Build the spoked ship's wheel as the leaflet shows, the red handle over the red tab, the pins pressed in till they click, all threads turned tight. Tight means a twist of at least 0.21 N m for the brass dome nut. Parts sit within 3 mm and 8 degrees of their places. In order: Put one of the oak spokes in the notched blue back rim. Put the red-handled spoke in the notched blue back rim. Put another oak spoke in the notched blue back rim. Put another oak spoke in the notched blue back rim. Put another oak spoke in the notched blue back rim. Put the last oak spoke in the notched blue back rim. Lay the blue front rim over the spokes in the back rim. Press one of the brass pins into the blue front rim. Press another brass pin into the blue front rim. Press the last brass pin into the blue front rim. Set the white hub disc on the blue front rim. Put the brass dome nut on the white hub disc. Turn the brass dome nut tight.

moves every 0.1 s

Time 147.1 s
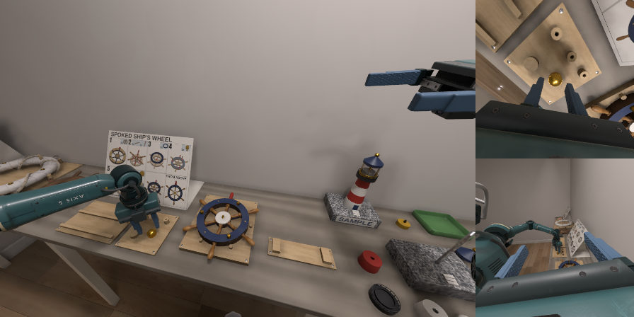C531 R559509312402507518516486598110e615575275 L425623334500600500591500542042e382555274

L500514500500507500500
L500514500e501501501
L500513500
L500507501
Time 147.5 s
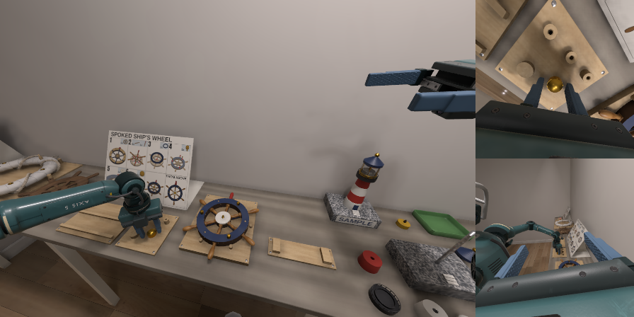C531 R559509312402507518516486598110e615575275 L425629334500600500593500537042e383556275

hold
hold
L500500500500500500460
L500500500500500500460
L500500500500500500460
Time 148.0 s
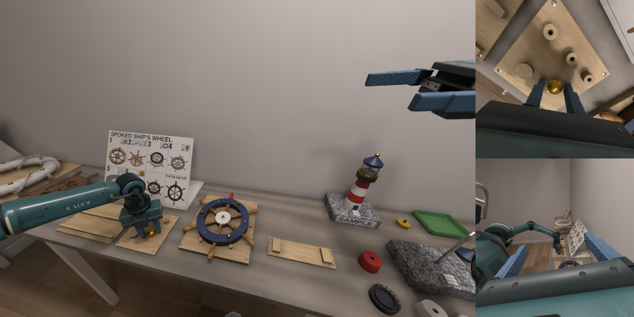C531 R559509312402507518516486598110e615575275 L425630334500600500593500537033e383557275

L500500500500500500467
hold
hold
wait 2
L500492500
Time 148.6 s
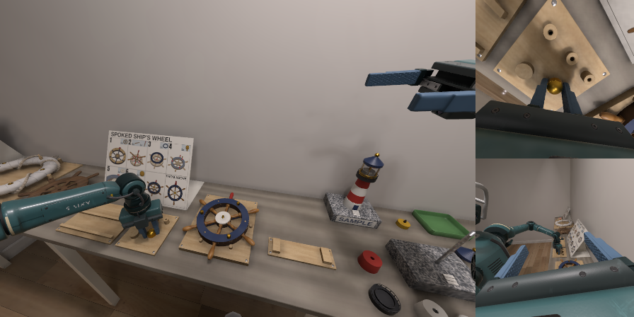C531 R559509312402507518516486598110e615575275 L425630334500600500593500537029e383557275

L501483500
L506474501500497500500
L512469502500493500500
L523472505500488500500
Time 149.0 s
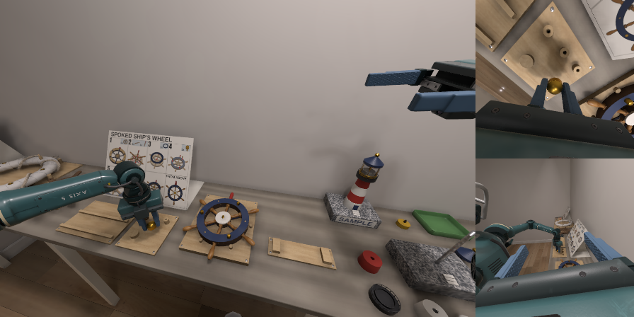C531 R559509312402507518516486598110e615575275 L429618335500600500590500543029e383553276

L531480507500485501500
L536488507500482501500
L538493508500481500500
L538497507500481499500
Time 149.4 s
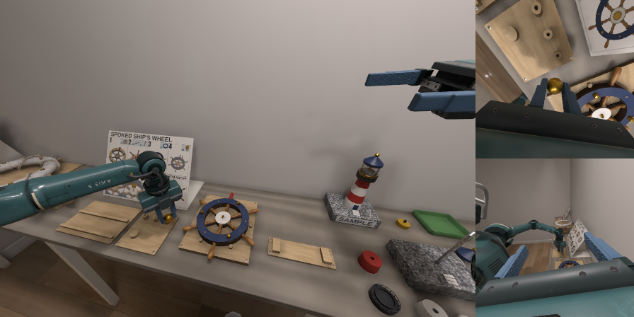C531 R559509312402507518516486598110e615575275 L445614338500600500576500565029e391553284

L538498507500482499500
L537499507500482500500e526499521
L538498508500481500500
L537498508500481500500
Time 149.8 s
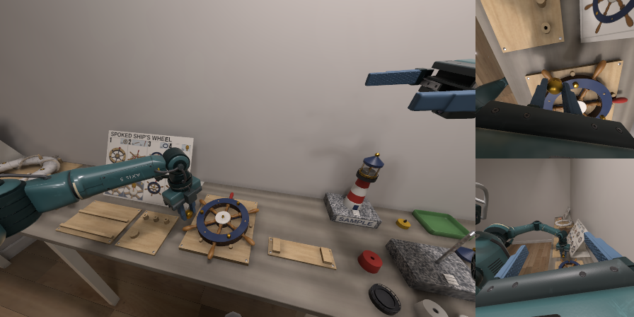C531 R559509312402507518517486598110e615575275 L461613341500600500555500584029e401553293

L537499507500481500500
L537500507500481500500
L538500508500481500500
L538501508500482500500
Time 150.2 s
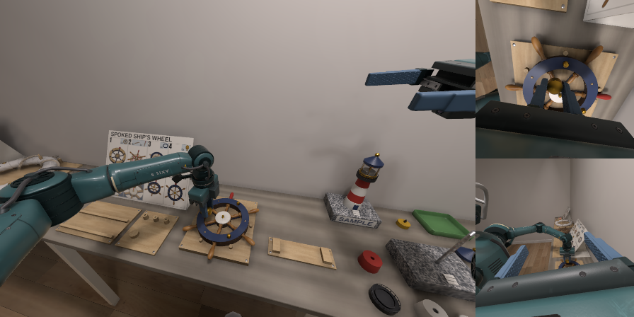C531 R559509312402507518517486598110e615575275 L477613345500600499529501596029e415554300

L535503507501483500500
L527507505501486500500
L517510503500491499500
L508509502500496499500
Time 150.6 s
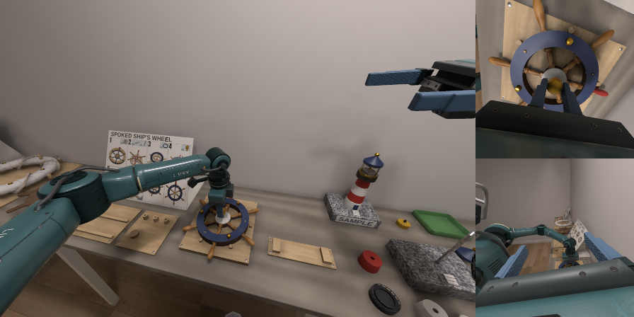C531 R559509312402507518517486598110e615575275 L487616347500600500512500599029e426556303

L502505501
L500502500
hold
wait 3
L501502499
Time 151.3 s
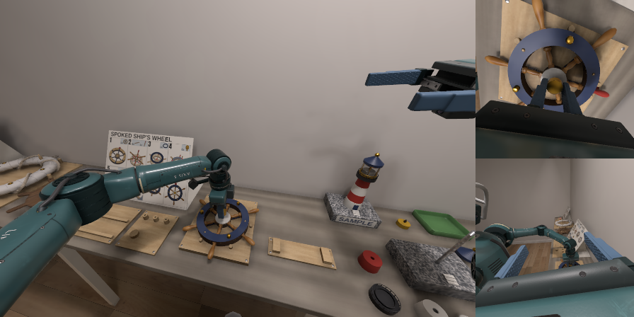C531 R559509312402507518516486598110e615575275 L487617347500600500512500599029e426556303

L501504498
L501505498
L500504500
L500503500
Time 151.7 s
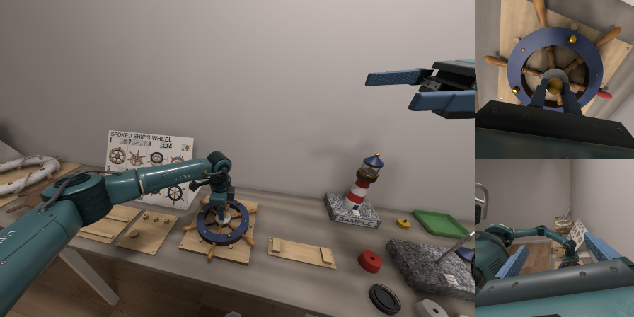C531 R559509312402507518516486598110e615575275 L488619346500600500512500599029e426557303

L500503500
L500503500
L500503500
hold
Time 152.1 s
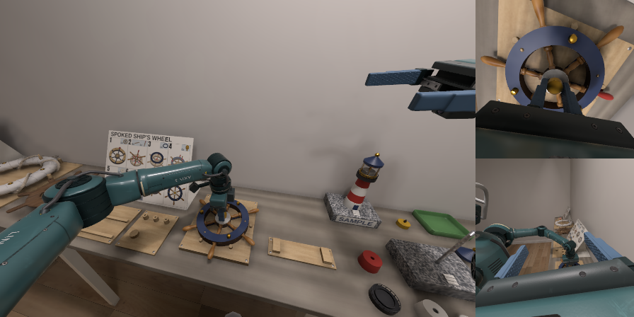C531 R559509312402507518516486598110e615575275 L488620346500600500512500599029e427558303

L500500500500503500500
L499500500500522500500
L499500500500543500500
L499500500500553500500
